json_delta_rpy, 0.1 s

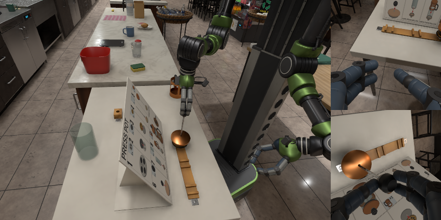R 527 96 194, 30 50 -81, 41 70 58, 20, tips 0 -18 144, 12 19 146, -12 19 146. L 376 369 92, 80 -19 -57, -24 -97 0, 24, tips 0 21 146, 12 -20 147, -12 -20 146. Base. Camera 885 546 642, -41 -67 -62, -88 48 5

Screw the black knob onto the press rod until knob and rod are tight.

{"right": {"position": {"x": 0.3, "y": -0.3, "z": 0.1}, "rotation": {"roll": -0.1, "pitch": -0.3, "yaw": -12.7}, "grip": 0.04}}
